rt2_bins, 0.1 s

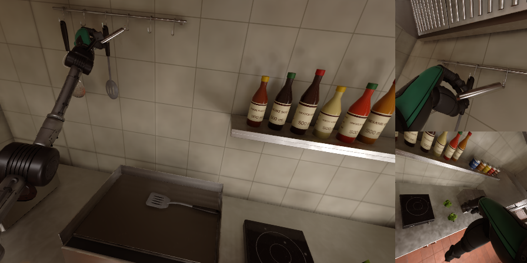R 552 -81 762, 6 0 -100, 100 0 6, 96, tips 15 -12 123, 21 106 124, 4 106 125, -13 107 122, -28 104 102. L 420 871 818, 75 65 -12, 42 -61 -67, 14, tips 15 -30 124, 24 -58 126, 6 -60 125, -10 -43 56, -22 -42 51. Camera 241 -28 874, 56 70 -46, 81 -58 10

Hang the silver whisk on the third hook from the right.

0 128 128 128 128 128 128 0 128 128 128 128 128 128 128 128 128 128 128 128 128 128 128 130 130 125 126 119 120 253 128 128 128 128 128 128 128 128 128 128 128 128 128 128 128
